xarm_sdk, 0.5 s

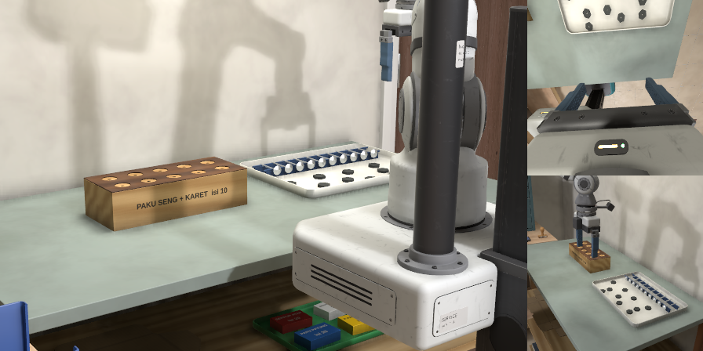R 402 -276 257, 0 0 -100, 0 -100 0, 110. Base. Camera -813 948 506, 78 -56 -26, -58 -81 0
arm.set_servo_cartesian([401.9, -275.6, 257.5, 180.0, 0.0, 0.0])
arm.set_gripper_position(850)
base.move(0.0, 0.0, 0.0)

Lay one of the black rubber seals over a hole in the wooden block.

arm.set_servo_cartesian([422.8, -264.5, 241.6, 180.0, 0.0, 1.7])
arm.set_gripper_position(550)
base.move(0.2, 0.0, 0.0)
